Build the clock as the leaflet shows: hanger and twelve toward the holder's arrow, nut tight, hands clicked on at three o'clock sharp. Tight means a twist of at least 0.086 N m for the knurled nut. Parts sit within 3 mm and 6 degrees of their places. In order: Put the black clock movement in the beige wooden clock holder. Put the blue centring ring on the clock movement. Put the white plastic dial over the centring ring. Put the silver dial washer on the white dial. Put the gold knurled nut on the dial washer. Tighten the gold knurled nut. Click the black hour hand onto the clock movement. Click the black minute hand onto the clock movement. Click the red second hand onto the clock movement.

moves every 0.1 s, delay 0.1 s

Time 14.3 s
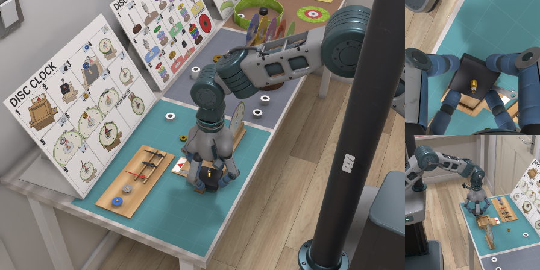C543 R503712448500600500422500562055t500465657i537500657m500539657r463500657e563610428

R498505534500511500500e497513517
R499509520501507500500
R500507509
hold
hold
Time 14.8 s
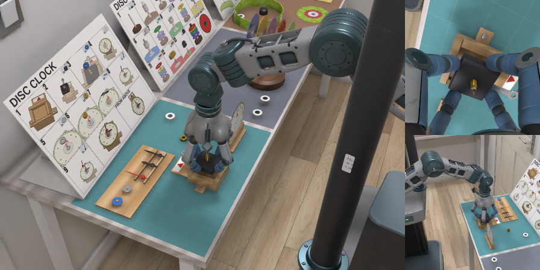C543 R502715460500600500432500573055t500465657i537500657m500539657r463500657e561616435

hold
R501500499500499500500
R502502498501496501500
R503503497501496501500
R502504498
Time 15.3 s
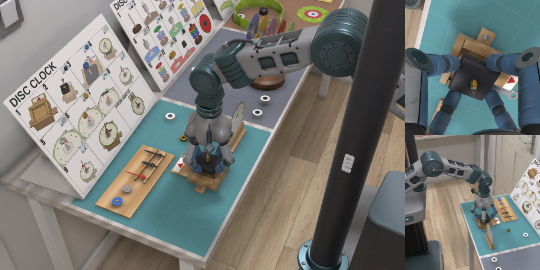C543 R503716460499600501429499570055t500465657i537500657m500539657r463500657e562615435

R500505500500499500500
R500506500
R500506500
R501505500
R500500500
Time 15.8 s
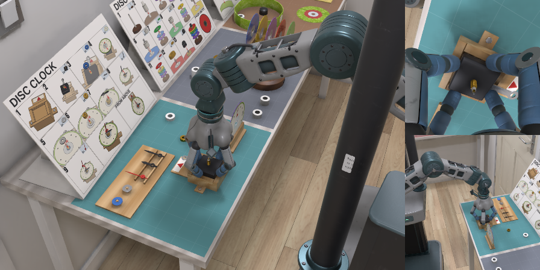C543 R503718460499600501428499569055t500465657i537500657m500539657r463500657e561616435

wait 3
Ri489501497r511501497
Ri489501497r511501497
Ri489501497r511501497
Ri489501497r511501497
R501501501i489501497r511501497
R501503501i489501497r511501497
R501504501i489501497r511501497
R500500500i489502497m500487496r511502497
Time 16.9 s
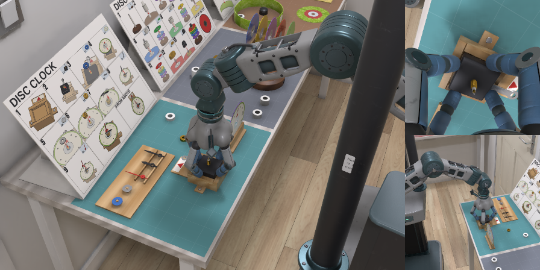C543 R503718460499600501428499569055t500465657i537500657m500539657r463500657e561617435

Ri489502496r511502496
Ri489502497r511502497
Ri489502497r511502497
Ri489502497r511502497
Ri489502497r511502497
Rt500505499i492501498m500491498r508501498
Rt500501499i498500499m500497499r502500499
Rt500499500i501500500m500501500r499500500
Rt500497500i503500500m500503500r497500500
Rt500493500i505500500m500505500r495500500
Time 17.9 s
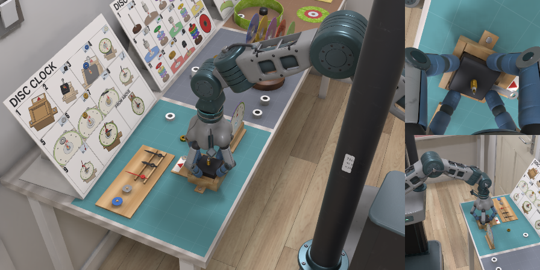C543 R503718460499600501428499570058t500464657i539500657m500541657r461500657e561616435

Rt500488500i509500500m500509500r490500500
Rt500488500i507500500m500506500r493500500
Ri504500500m500502500
R501498501t500499500
R501491501m500499500
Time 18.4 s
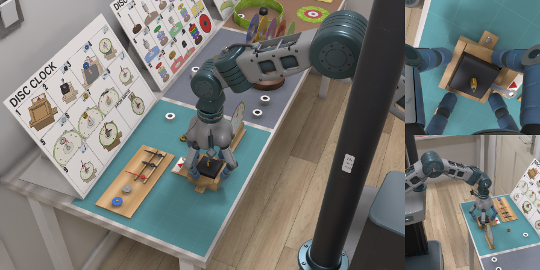C543 R503718460499600501428499570077t500451657i547500657m500547657r453500657e561616435

R498484499500501500500
R489479495500503500500
R480478491500506500500
R472481488500508500500
R471487488500508500500
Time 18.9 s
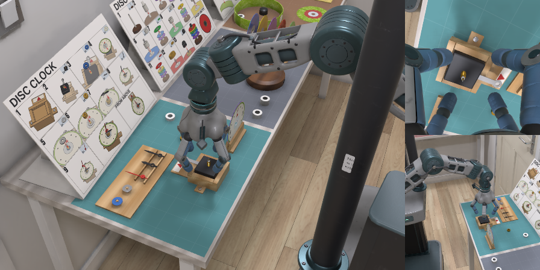C543 R496708457499600501434499575076t500452657i547500657m500547657r453500657e558613433

R478497491500506500500
R487505495
R495505498500501500500
hold
hold
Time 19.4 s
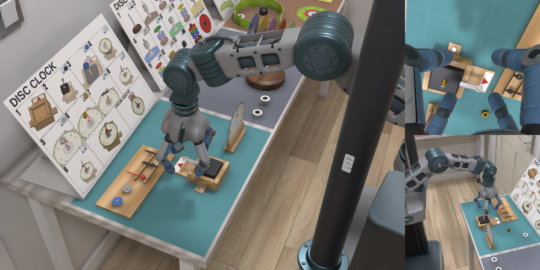C543 R489708454500600501438499579076t500452657i547500657m500547657r453500657e553615432

hold
Rt500498501i506500502m500503501r495500502
Rt500486504i525500503m500515504r475500503
Rt500473504i549500498m500532503r446500496
Rt500464501i563500486m500539500r437500486
Rt500467497i551500483m500534497r450500483
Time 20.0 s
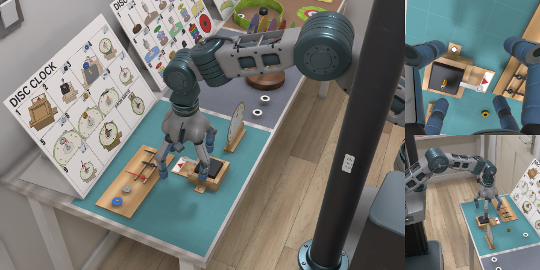C543 R489708454500600501438499579113t500434661i577500660m500566661r421500660e553615432

Ri531500485r471500485
Ri516500488r484500488
Ri510500492r490500492
Rt500500499m500500499
R498500499t500512500m500489500
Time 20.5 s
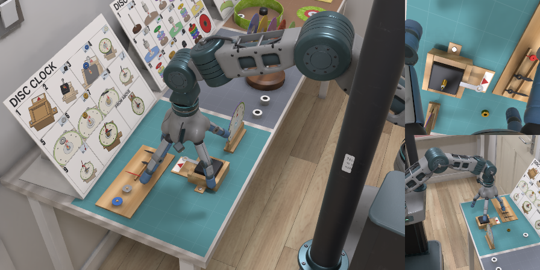C543 R489708454500600501438499579160t500407658i623500639m500593658r377500639e553615432

R496501498500501500500r499500499
R494502497t500512500m500489500
R493502497500501500500t500511499m500490499
R490502496500502500500t500511499m500490499
R488502495t500511500m500490500
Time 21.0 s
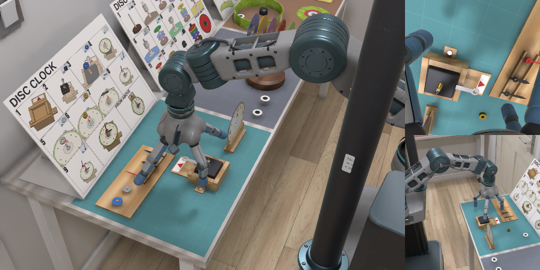C543 R486709452500600501440499580131t500426657i624500638m500576658r376500638e550617432

R486503494500502500500t500512500m500489500
R484504493500503500500t500513500m500488500
R483504492500503500500t500512500m500489500
R481504492500503501500t500512500m500489500
R481505492500503501500t500512500m500488500
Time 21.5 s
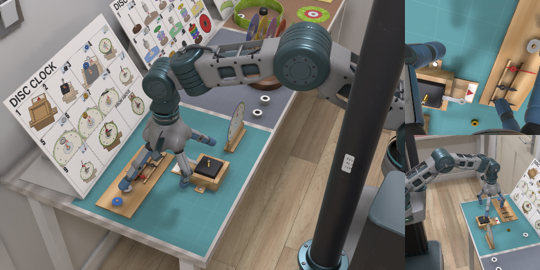C543 R478711449500600501443499582101t500442657i624500638m500562658r376500638e544620431

R481505492500502500500t500512497m500488500
R481505492500502500500t500512487m500488500
R481505492500503500500t500511480m500488491
R481505492500503500500t500512475m500488482
R481505491500503501500t500511481m500487472
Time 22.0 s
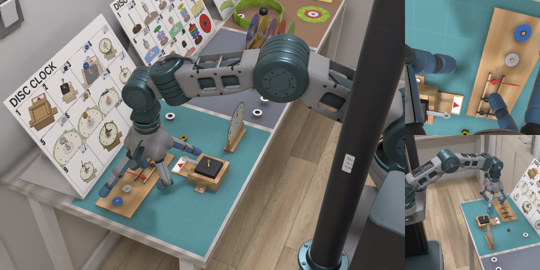C543 R467714444500600500448500586060t500463638i624500638m500543651r376500638e533626428

R481506491500503501500t500511489m500488476
R481506492500503500500t500509496m500489484
R481507492500503500500m500490493
R481507492500503501500t500505500m500493498
R483506493500503501500m500495500
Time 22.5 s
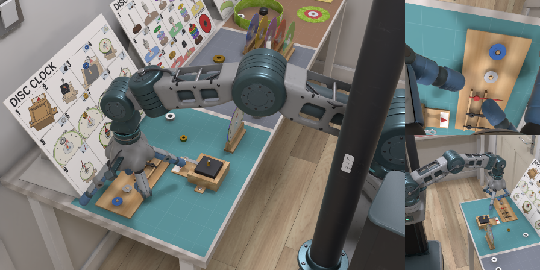C543 R458717440500600500453500588033t500476627i624500638m500528627r376500638e526630426

R484507493500503500500m500495500e487514494
R485507494500502500500t500501499i499500500m500498499r501500501
R487507495500502500500t500504497i497500503m500495496r504500504
R490506496t500502499i499500500m500498499r501500501
R492506496501501501500t500499501i501500499m500499501r499500499
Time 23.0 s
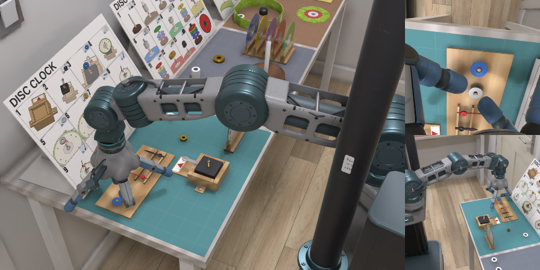C543 R449721437501600499457501590021t500481625i622500640m500521625r378500640e517638422

R495506497t500498502
R497505498
R498503500500500500500
R499501500
hold
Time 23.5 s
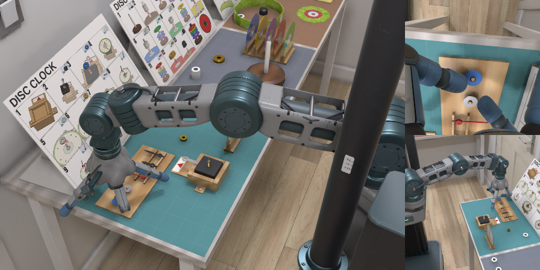C543 R447723436500600500457500590024t500479627i624500638m500522627r376500638e516639421

hold
R501501500
R501508501
R500514502
R500516501
R500514500
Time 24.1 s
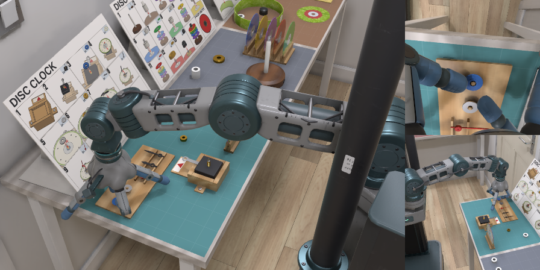C543 R448728436500600500457500590024t500479627i624500638m500522627r376500638e515642421

R501508500
hold
R500500500
hold
Rt500505500m500495500
hold
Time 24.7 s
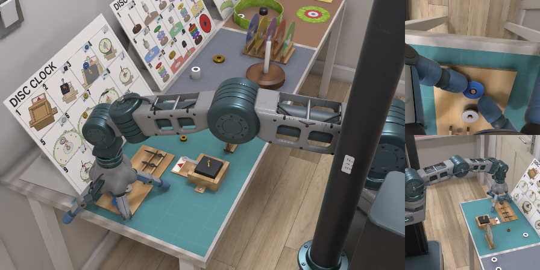C543 R448730436500600500457500590023t500479627i624500638m500521627r376500638e515643421

Rt500505500m500495500
Rt500500499m500499499
Ri498500502r502500502
Ri496500503r504500503
Ri496500504r504500504
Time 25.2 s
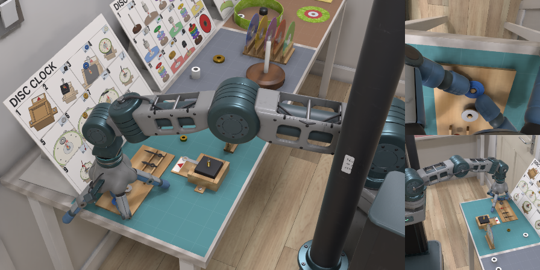C543 R448730437500600500457500590017t500482627i623500639m500518627r377500639e515643421

Rt500501500i496500503r504500503
Ri494500504r506500505
R500499500i496500503r505500504
R500491500i496500503m500499500r506500504
R501482501
R509471504i498500502r503500502
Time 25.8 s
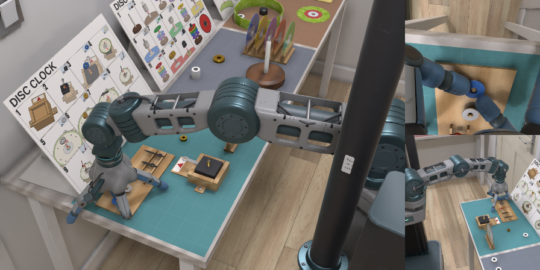C543 R448729436500600500457500590017t500483627i616500645m500518627r383500644e515642421

R519465508r501500501
R531468513e531474513
R539475516
R544482519
R546488519i501500499
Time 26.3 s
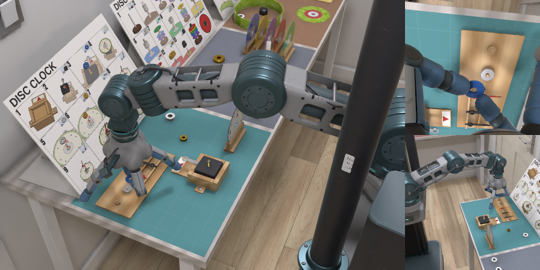C543 R462713443499600501457499590017t500483627i614500647m500518627r386500646e532627428

R548494520
R548497520
R548501520i499500500
R547504520i499500501
R545507519
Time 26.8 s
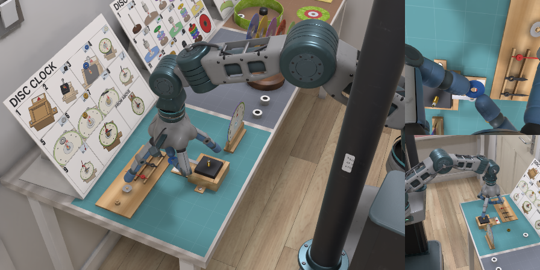C543 R487711453499600500457499590016t500483627i614500646m500518627r386500646e553617433

R540509517
R529510512
R518510508i501500499
R508507504
R503503501
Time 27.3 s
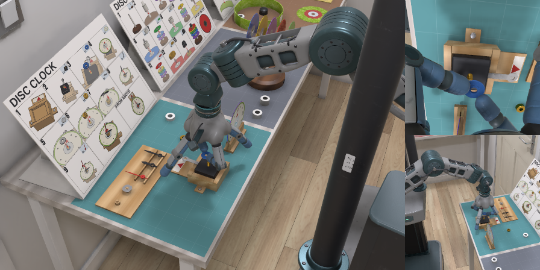C543 R502715460500600500457500590016t500483627i614500647m500518627r386500646e561615436

Ri499500500
hold
Rm500499499
R501501500
R501502499
R501504499
R501505500
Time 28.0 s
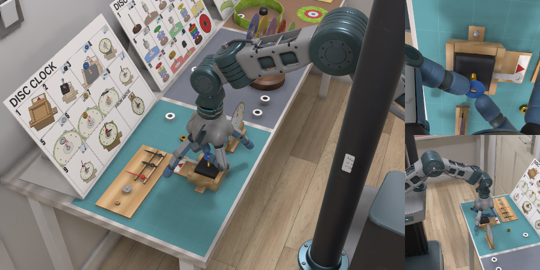C543 R503717460500600500457500590016t500483627i613500646m500518627r386500646e561615436

R501506500
R500506500
R500505500
R500505500
R500505500
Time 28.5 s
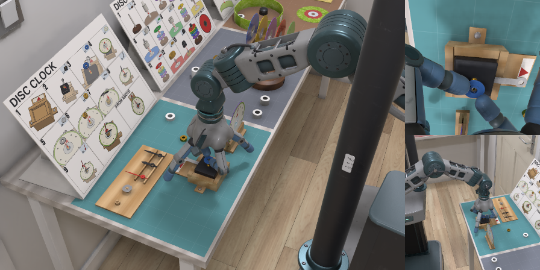C543 R503720460500600500457500590016t500483627i613500646m500518627r386500646e560617436

R500506500
R500506500
R500506500e501507500
R500505500m500499500
R500505500
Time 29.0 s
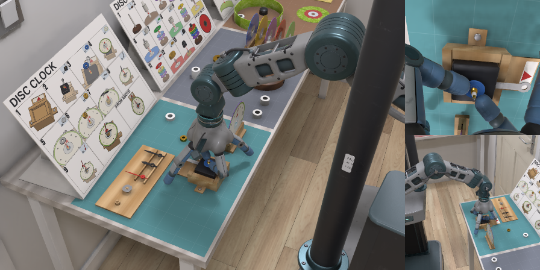C543 R503723460500600500457500590016t500483627i613500646m500518627r386500646e560620436

hold
Rt500501500
R500500500
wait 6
Rt500500499m500500499
Rt500498500m500502500
Rt500495500m500505500
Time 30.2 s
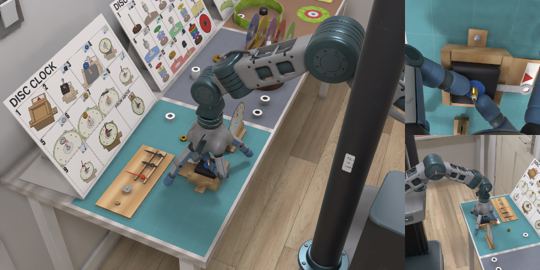C543 R503724460500600500457500590016t500483627i613500646m500518627r386500646e560620436

hold
R501500499
hold
hold
R500495500
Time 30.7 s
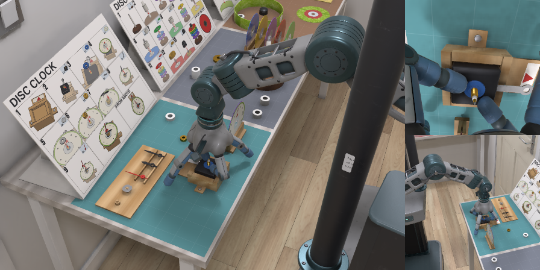C543 R503724460500600500457500590025t500478627i613500646m500522627r386500646e560620436

R500485500
R503477502504498502500i504500497r496500497
R508473506511493505500i507500495r493500495
R515476511517489509500i509500494r492500494
R521482515521486513500i507500495r494500495
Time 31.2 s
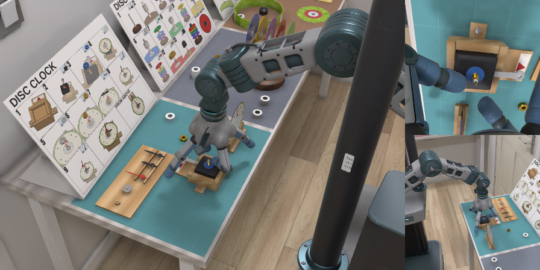C543 R505714462494599510452488587026t500478627i618500643m500523627r382500643e568611430

R525488519522485515500i504500496r496500496
R525490520522484516500
R525492520521484517500i501500499
R526494520519484519500i501500499
R527496521518484521500
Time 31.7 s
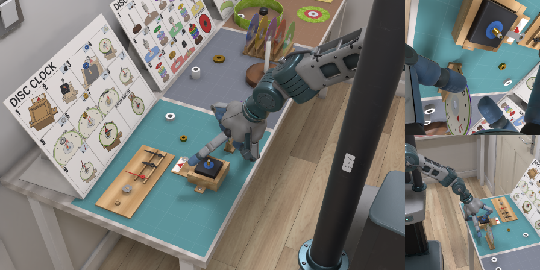C543 R517708473460583540441444558026t500478627i623500639m500523627r376500639e590603423

R527498522517484522500
R526501521515484522500
R525502521513485522500e538535540
R522503521510488520500
R517505517507492514500
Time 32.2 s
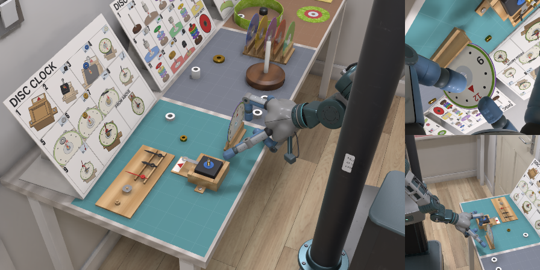C543 R529707484423549542457413523026t500478627i624500638m500523627r376500638e608615437

R510505510503495508500
hold
R501501501500499502500
R500501500
hold
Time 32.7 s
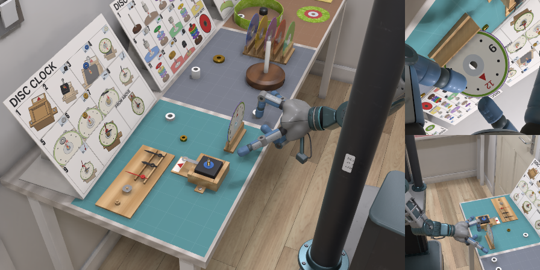C543 R533708488417539539465408516026t500478627i624500638m500523627r376500638e613623442

Ri494500505r506500505
Ri484500513r516500513
Ri488500510r512500509
Ri489500508r510500507
Ri497500502r503500502
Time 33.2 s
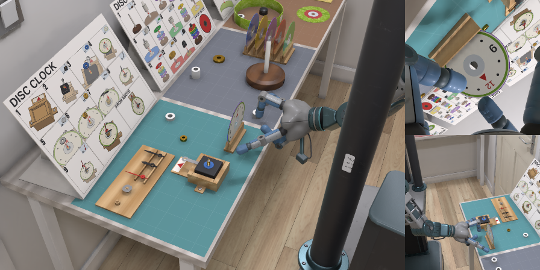C543 R533708488416539539465408516026t500478627i612500648m500523627r388500648e613623442

hold
Ri498500501r504500502
Ri497500501
Ri497500502
Ri496500502r505500502
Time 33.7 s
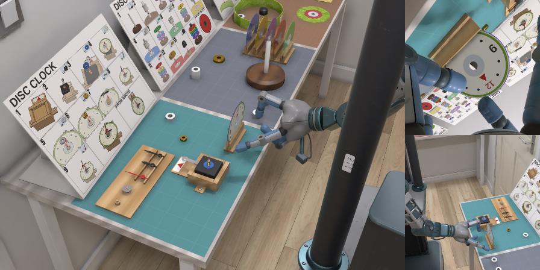C543 R533708488416539539465408516026t500478627i607500651m500523627r394500651e613623442

Ri494500503r505500502
Ri496500501r506500502
Ri496500501r506500502
R498501501i495500502r507500502
R493502503i493500503r507500502
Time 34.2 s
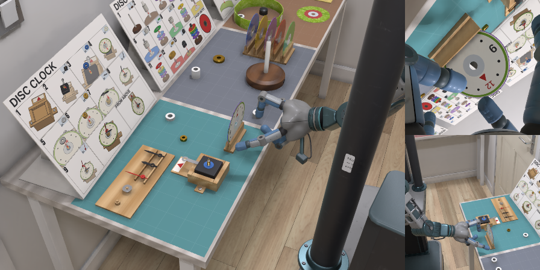C543 R532708488416539539465408516026t500478627i601500653m500523627r402500654e612623442

R488504505i493500503r507500502
R487505506i494500502r508500502
R487506506i495500501r507500502
R487506507500501501500i495500501r507500501
R487506506i495500501r506500501
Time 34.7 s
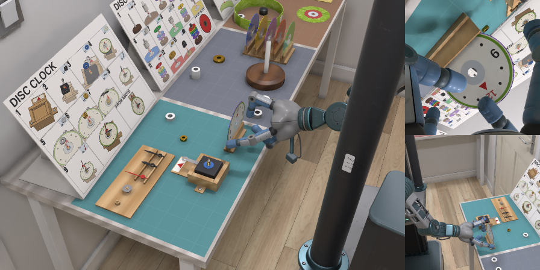C543 R526711490416538539465408516026t500478627i593500656m500523627r412500657e608625444

R489505504i495500501r506500500
R493502503i495500501r506500500
Ri495500500r506500500
Ri495500500r505500500
Ri495500500
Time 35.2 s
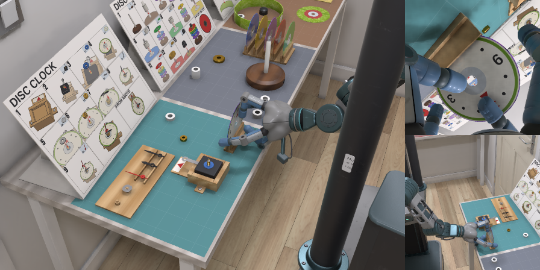C543 R522712492416538539466407516026t500478627i585500657m500523627r421500657e604627446

Ri494500500
Ri497500500
Ri497500500
Ri497500500
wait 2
Ri492500501r508500501
hold
